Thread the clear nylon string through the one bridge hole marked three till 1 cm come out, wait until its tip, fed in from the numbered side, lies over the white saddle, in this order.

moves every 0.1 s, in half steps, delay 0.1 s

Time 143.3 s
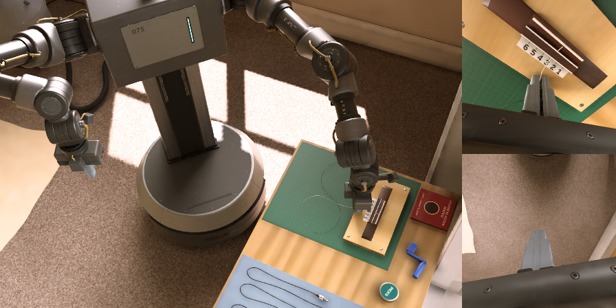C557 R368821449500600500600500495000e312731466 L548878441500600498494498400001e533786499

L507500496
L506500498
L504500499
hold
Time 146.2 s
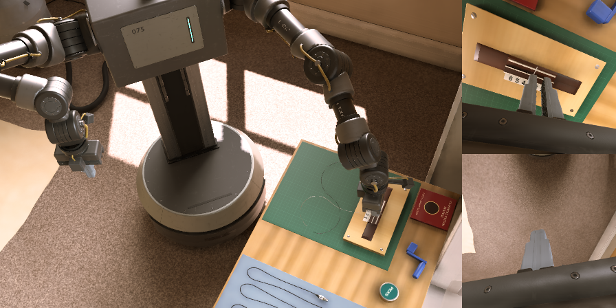C557 R368821449500600500600500495000e312731466 L560872435513599493465498406009e528784496

L529508486499520490500e479530488
L525510487499514492500e477528489
L516514490e479526488
L511514494499504498500e482526491
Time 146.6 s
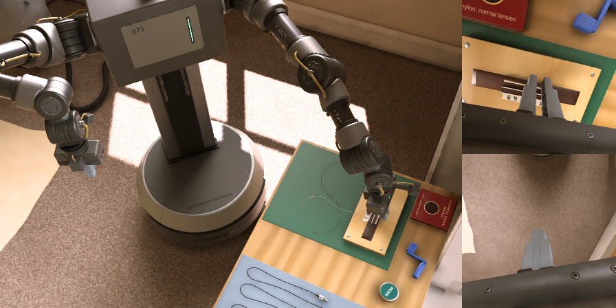C557 R368822449500600500600500495000e312731466 L565873432518598491454500411009e524789493

L504514499
L502512499
hold
hold
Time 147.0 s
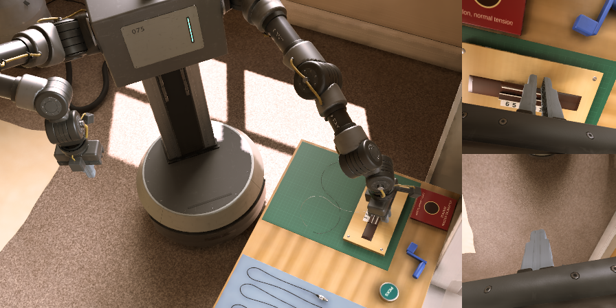C557 R368821449500600500600500495000e312731466 L566876432518598490453500412009e521793492

hold
L496502501
L494502502
L494502502
L494500502
